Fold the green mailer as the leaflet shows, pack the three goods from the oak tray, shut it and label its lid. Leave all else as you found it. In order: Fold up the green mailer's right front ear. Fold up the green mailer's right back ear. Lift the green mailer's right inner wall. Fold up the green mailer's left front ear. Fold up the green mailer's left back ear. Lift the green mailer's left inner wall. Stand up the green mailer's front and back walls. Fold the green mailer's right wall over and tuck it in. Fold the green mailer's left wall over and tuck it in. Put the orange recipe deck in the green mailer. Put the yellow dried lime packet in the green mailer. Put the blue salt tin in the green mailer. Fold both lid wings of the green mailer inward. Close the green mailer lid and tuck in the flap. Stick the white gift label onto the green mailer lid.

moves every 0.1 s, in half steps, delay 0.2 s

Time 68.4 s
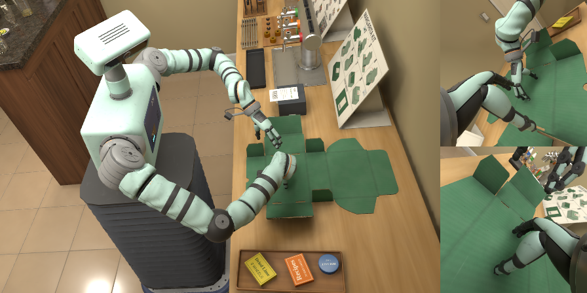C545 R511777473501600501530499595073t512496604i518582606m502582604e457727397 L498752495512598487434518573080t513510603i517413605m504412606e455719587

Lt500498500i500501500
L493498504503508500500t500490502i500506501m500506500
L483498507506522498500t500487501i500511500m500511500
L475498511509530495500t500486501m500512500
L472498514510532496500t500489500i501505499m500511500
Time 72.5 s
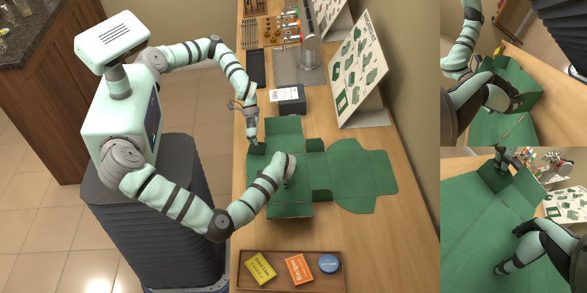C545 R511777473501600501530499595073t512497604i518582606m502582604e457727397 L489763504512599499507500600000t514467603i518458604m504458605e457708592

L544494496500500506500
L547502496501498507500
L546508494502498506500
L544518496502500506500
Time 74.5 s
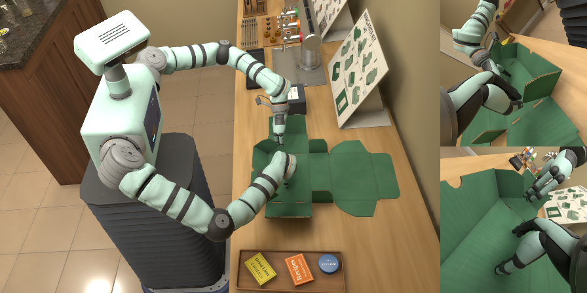C545 R511777474501600500530499595073t510497604i518582606m502583604e457727397 L509758502501600500507500600005t512471604i517454605m505452606e466706580

L586484491499504493500t501508501i500489501
L597496492501504492500
L598500491501504492500t500501500
L593500491499504490500i500499500
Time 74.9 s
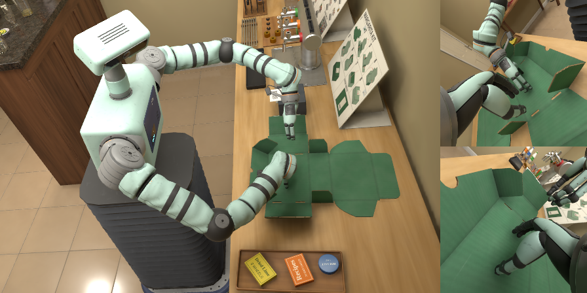C545 R511777474501600500530499595073t510497604i518582606m502583604e457727397 L524753501504600499509501600030t513482605i517440605m504439606e472704569

L580500494499504490500
L547500496m500500499
hold
hold
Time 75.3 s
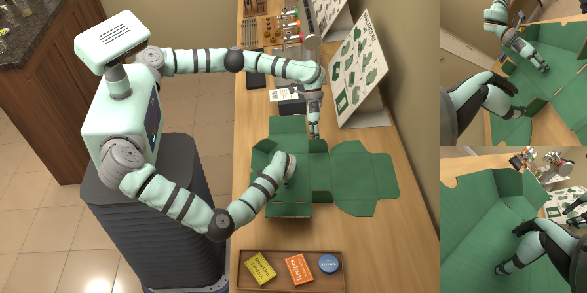C545 R511777474501600500530499595073t511497604i518582606m502583604e457727397 L542753500509600498512501599031t513482604i517439606m504439606e478702551

hold
hold
hold
L498500501
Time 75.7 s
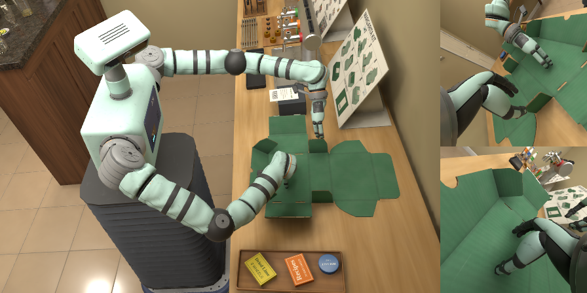C545 R511777474501600500530499595073t511497604i518582606m502583604e457727397 L543753500511599498512500599031t513482604i517439606m504439605e478702551

hold
hold
hold
L502520496t500495500i501506500m500504500
L503542495
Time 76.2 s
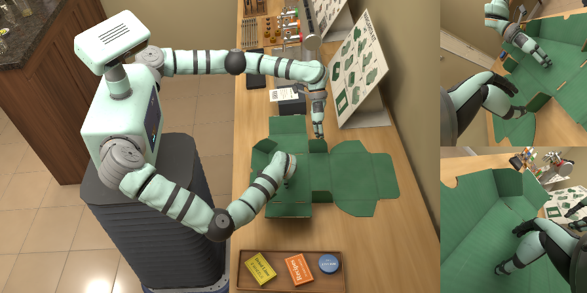C545 R511777474501600500530499595073t511497604i518582606m502583604e457727397 L543753500511599498512500599031t513482604i517439606m504439605e478702551

L503546495t500495500i500506500m500504500
L503540497t500496500i500506500m500504500
L504532499t500496500i500506500m500504500
L503524500t500496500i500506500m500504500
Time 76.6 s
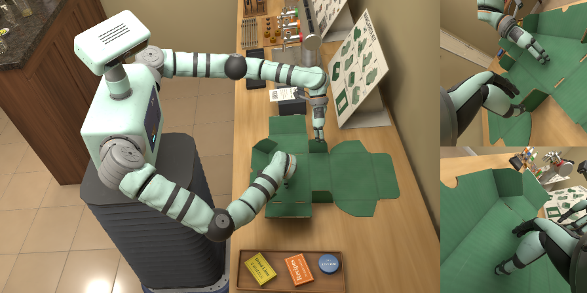C545 R511777474501600500530499595073t511497604i518582606m502583604e457727397 L544761499510599498512500599021t513477604i518445606m504443605e477706544

L500514500t500496500i500506499m500504500
L499506498t500496500i500506499m500504500
Lt500496500i500506500m500504500
Lt500495500m500504500
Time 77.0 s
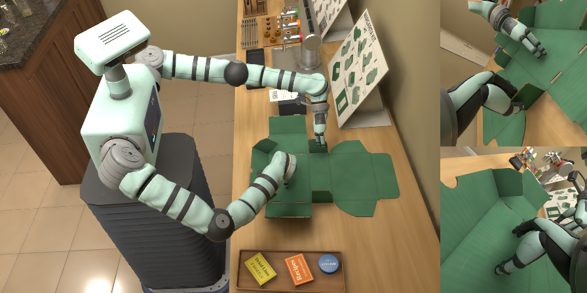C545 R511777474501600500530499595073t511497604i518582606m502583604e457727397 L545766499510599498512501599010t513473604i518453605m504448605e477706537

Lt500495500i500503500m500504500
Lt499500500m500505500
Lm500505500
Lm500505500
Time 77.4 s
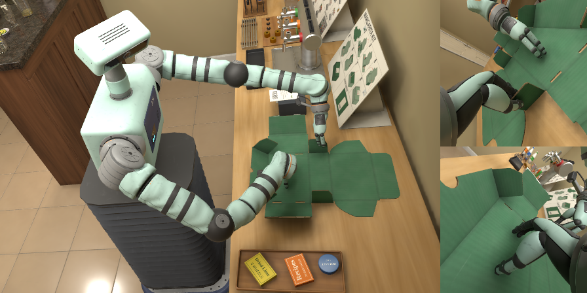C545 R511777474501600500530499595073t511497604i518582606m502583604e457727397 L545767499511599498512500599002t513469605i518456606m504454605e477706537

Lt501486495i499510496m500502498
Lt503473489i498517492m500505496
L493492501t505466482i497522488m500508495
L483486502502500499500m500508495
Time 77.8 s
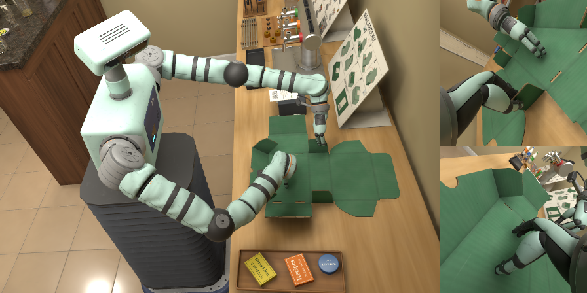C545 R511777474501600500530499595073t511497604i518582606m502583604e457727397 L545767499511599498512500599000t513468604i518458605m504457604e477706537

L477482504501500492500i497523487e491512587
L473484502497500484500e485508593
L469488501495500476500
L467490502495502467500
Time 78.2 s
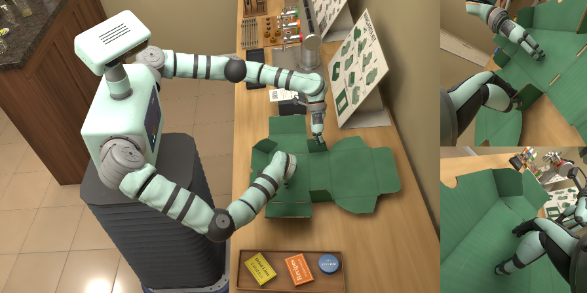C545 R511777474501600500530499596073t511497604i518582606m503582604e457727397 L541764500517598499512499599000t512467604i518458606m502457603e475708555

L466492503495502464500
L466494501495500464500
L466498501496500471500
L463500500497502481500
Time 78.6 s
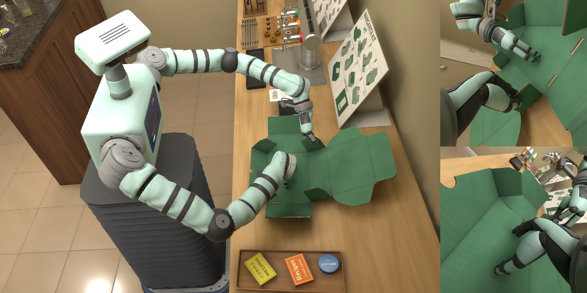C545 R511777474501600501529499596073t511497604i518582606m503582604e457727397 L535763500543590496512499599000t512467604i518458605m502457603e468711573

L460504500
L459508502500500503500i497523487m502506497
L459516502501500507500
L460522500499502508500
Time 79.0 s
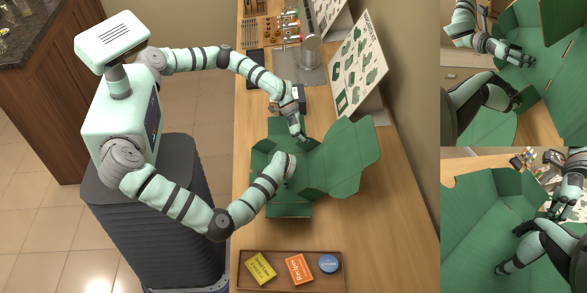C545 R511777474501600501529499596073t511497604i518582606m503582604e457727397 L528763501550586494512500599000t511467604i518458605m502458603e464713580

L464524502501502507500
L472526501501500507500
L483524499
L493518498
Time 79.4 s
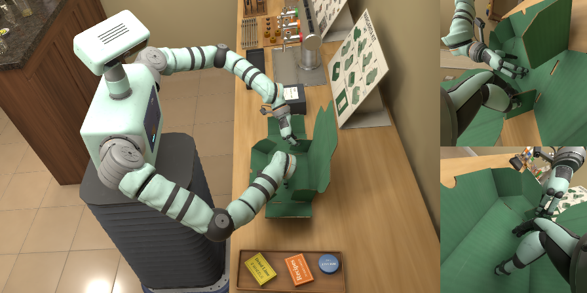C545 R511777474501600501529499596073t511497604i518582606m503582604e457727398 L520767501547588494512500599000t511467604i518458605m502457603e461714583

L499512498
hold
hold
R498506494t502500500
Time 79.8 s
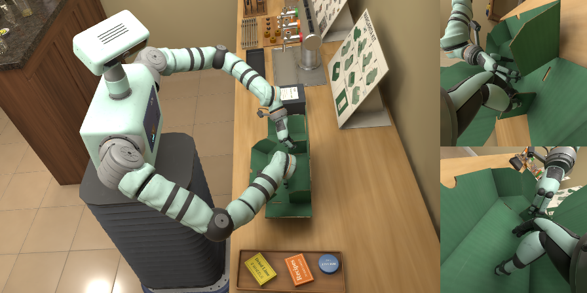C545 R511777474501600500530499596073t510497604i518582606m503582604e457727398 L519769501546588494512501599000t511467604i518458605m502457603e461715583

R498492494t502499500i500501499m501501501 Li497524486m502506498
R499480498t502498500i500501500 L503506497
R498470501t501497500i500502500m500501500
R497478500m500501500
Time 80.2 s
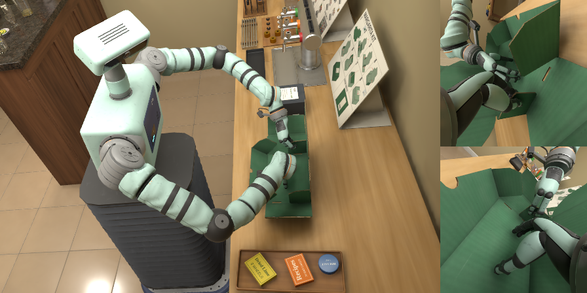C545 R511776473500600500530500596074t512496604i518582605m503583605e457726397 L520769501546589494512501599000t512467604i518458606m504457604e461715583

L499506498501500502500
L499506498
hold
hold
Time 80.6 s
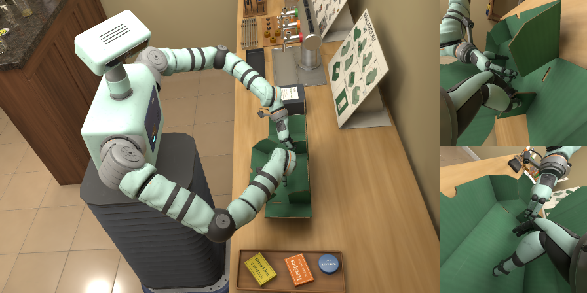C545 R511773473500600500530500596078t513494604i518584606m504584605e458725396 L520769501546589494512500599000t512467604i518458606m505457604e461715583

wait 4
R496464498t500506500i500495500m500494500 Lt507469482i497525486m499506497
R496428498t500511500i500490500m500488500
R493410492t500511499i500490499m500488500
R485410483500496500500t500510499i500491499m500488500
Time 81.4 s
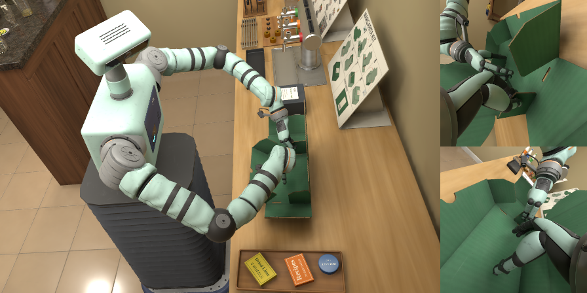C545 R510763473500600500530500595062t513502605i518576606m504576605e459721394 L520769501546589494512500599000t512467604i518458606m503457604e461715583

R464436462500490497500t500511500i500489500m500490500e486474454
R442462439498486494500t500506500i500497500m500498500e463490434
R431480427498484494500t501516498i500491499m500496499e450492424
R430490426499482493500t500502500i500497500m500497500
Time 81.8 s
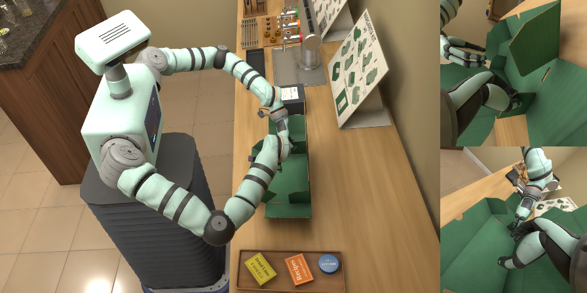C545 R503751465504600500524500597042t513512604i518567605m504566605e456715383 L520769501546589494512500599000t512467604i518458606m503457604e461715583

R434492430499484493500t500507499i500493499m500495499
R440494438498486494500t499496501i500500501m500499501
R464498462497490497500
hold
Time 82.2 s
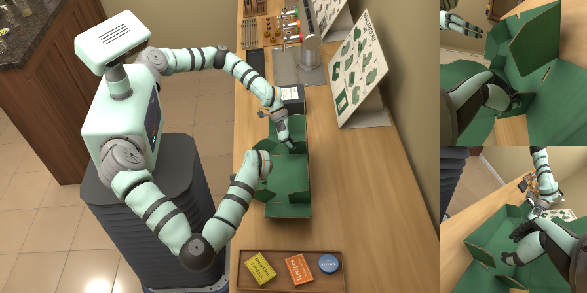C545 R489749450510599499512499599031t513519604i518561605m504563605e443712368 L520769501546589494512500599000t512467604i518458606m503457604e461715583

Ri500501500
hold
R497502500t500503500i500495500m500496500
R499518498t500505500i500494500m500494500
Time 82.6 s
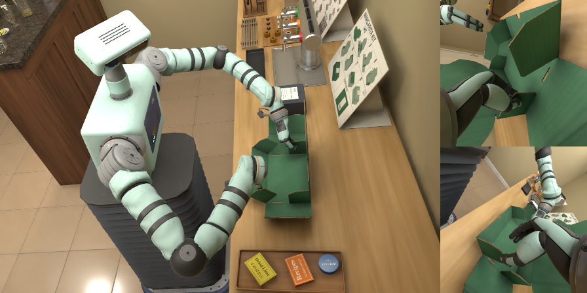C545 R488749448510599499510500599036t512515605i518563606m504564606e442711366 L520769501546589494512500599000t512467604i518458606m503457604e461715583

R502536499500502500500t500505500i500494500m500494500
R503542500t500505500i500493500m500494500
R504538499t500504500i500493500m500494500
R502528499t500505500i500493500m500494500
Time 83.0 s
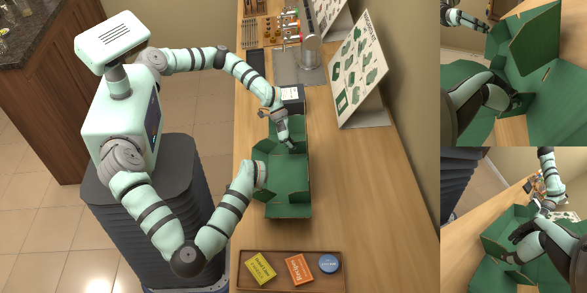C545 R488757448510600499511500599022t513521605i518555606m504556606e440715367 L520769501546589494512500599000t512467604i518458606m503457604e461715583

R500520500t500505500i500493500m500494500
R500512500t500505500i500493500m500494500 Lt508469482i497526485
R500504500t500505500i500493500m500494500
R500500500t500505500i500494499m500494499
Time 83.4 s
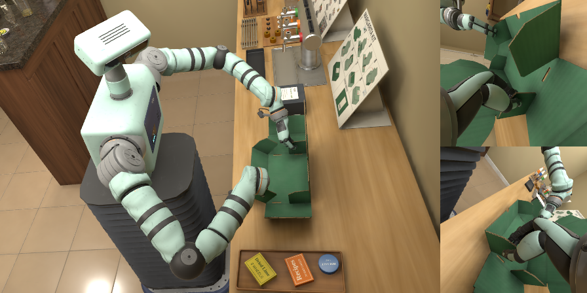C545 R489761448510600499511500599009t513526605i518547606m504549606e439718368 L520769501546589494512500599000t512467604i518458606m503457604e461715583

Rt500505500m500494499
Rt500506500
Rt500507498i499494498m500499499
Rt502519492i498486494m500496497
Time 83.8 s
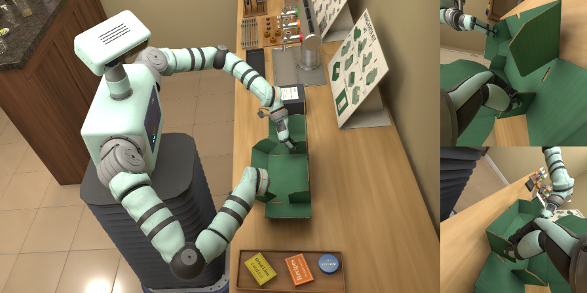C545 R489762448510600499511500599001t513530605i518543606m504543605e439718368 L520769501546589494512500599000t512467604i518458606m503457604e461715583

R503498500t504528484i497479488m500491494
R514498498500500503500t504530483i497477487m501490494
R527500498500500506500t504530483i495477487m502490495
R534506497501500507500
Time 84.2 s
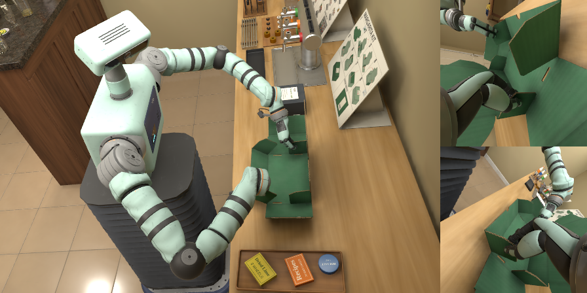C545 R490762448509600499511500599000t513532604i518541605m501542604e440718369 L520769501546589494512500599000t512467604i518458606m503457604e461715583

R536512495501500507500
R536520495501500507500m503490494 Lm501505498
R534526494500500506500
R530530495500500506500 L496506498499500490500
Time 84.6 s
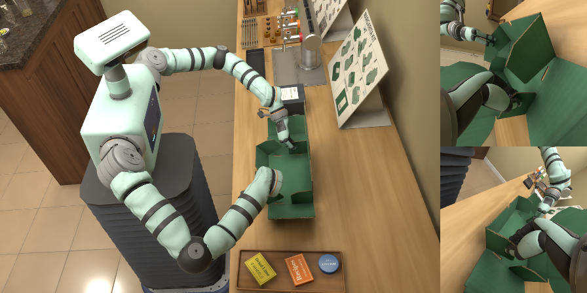C545 R499764447502600500511500599000t512532604i518541605m502542605e445718373 L520769501546589494512500599000t512467604i518458606m504457604e461715582

R523532496 L493508498499500477500
R511524498 L492508499498500470500
R500512497500500500500 L492510499495500467500
L493510498497502466500
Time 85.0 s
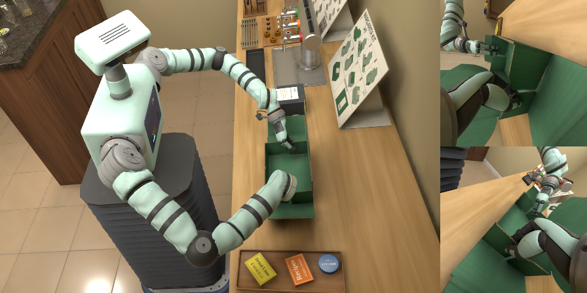C545 R504768447500600500511500599000t512532604i518541605m503542605e448720377 L519769501559581493511500599000t512467604i518458606m504456605e457719585

L494510500498502464500
L494510500497500463500
L494510500495500464500
L496510501496500469500
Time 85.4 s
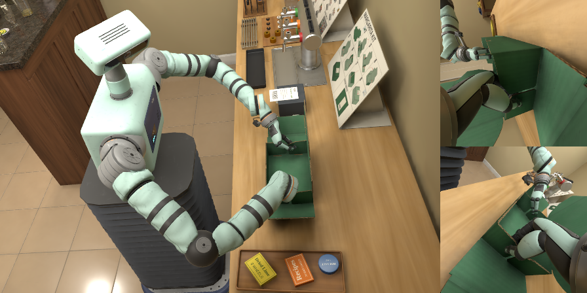C545 R504768446500600501512499599000t512532604i518541605m503542605e448720377 L519770501580559490512501599000t512467604i518458605m504457605e447730586

L497512500499500472500t509469482m500506497
L497512500500500476500
L497516503500498482500t504469482i497523487m500508494
hold
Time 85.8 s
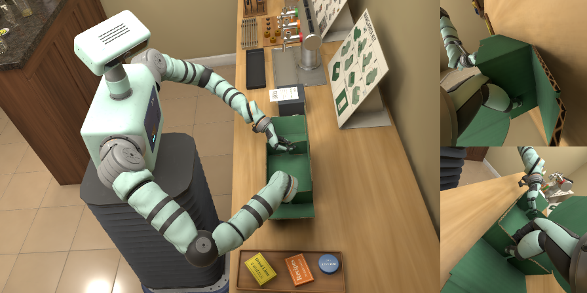C545 R504768446500600501512499599000t512532604i518541605m503542605e448720377 L519769501588546489512501599000t514467604i518458605m504457605e440738585

Rm502489493
L498518504501502486500
hold
L497516505500500484500
